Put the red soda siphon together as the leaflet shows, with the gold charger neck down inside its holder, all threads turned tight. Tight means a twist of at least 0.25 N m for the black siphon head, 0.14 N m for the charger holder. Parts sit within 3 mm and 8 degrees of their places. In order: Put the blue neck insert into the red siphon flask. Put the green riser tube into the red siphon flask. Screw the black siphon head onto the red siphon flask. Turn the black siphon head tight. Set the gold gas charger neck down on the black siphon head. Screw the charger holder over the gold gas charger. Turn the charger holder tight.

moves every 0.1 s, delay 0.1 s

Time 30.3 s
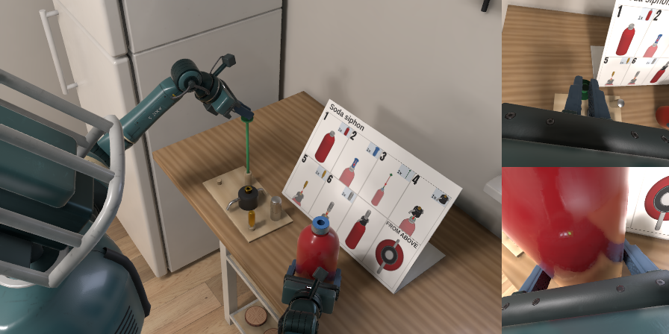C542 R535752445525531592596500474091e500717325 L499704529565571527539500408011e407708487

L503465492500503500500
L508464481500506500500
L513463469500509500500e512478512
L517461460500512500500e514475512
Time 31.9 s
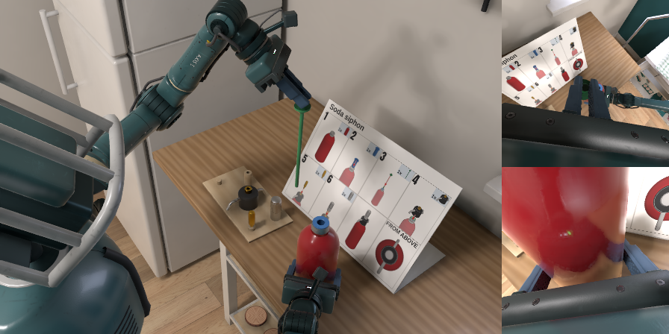C542 R535752445525531592596500473091e499717325 L528649460567571480472500404011e449672492

L522495447499513499500
L517498459499510499500
L511500473500507500500
L505499487
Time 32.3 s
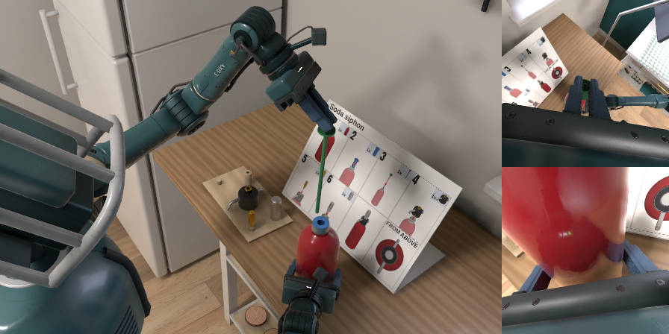C542 R535752445525531592596501473091e499717325 L536648439562572469455500411011e465669482

L502499495
hold
hold
L500502501
L500504501
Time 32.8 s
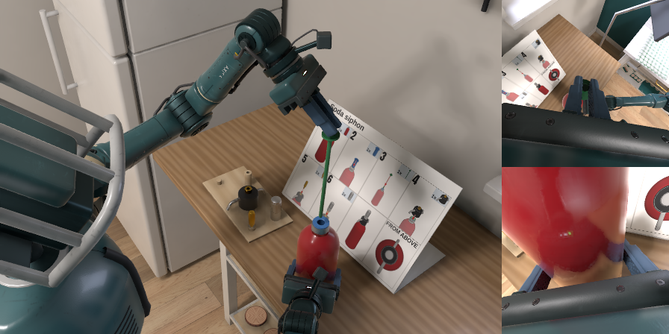C542 R535752445525531592596500473091e499717325 L537647438562571468454500411011e466668482

L501507501
L502509501
L501512501
L500515500
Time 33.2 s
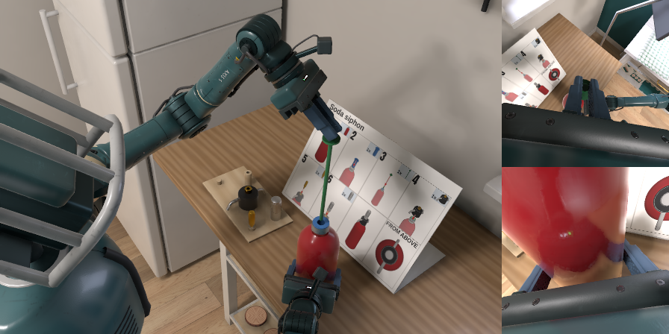C542 R535752445525531592596500473091e500717325 L538651438562571468454500411011e465670482

L500521500
L500531500
L500543500
L500552500
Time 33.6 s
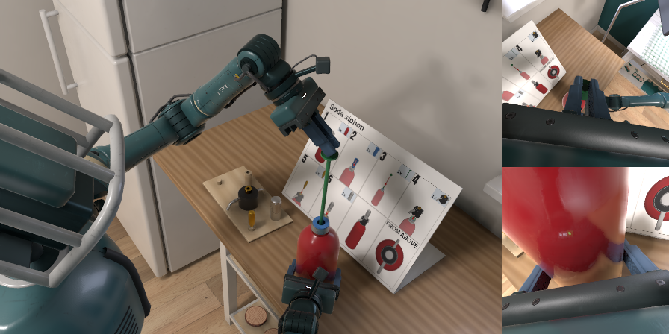C542 R535752445525531592596501473091e499717325 L537662438562571468454500411011e461676484

L499556499e478533505
L499557499e477533503
L499555500
L499551500
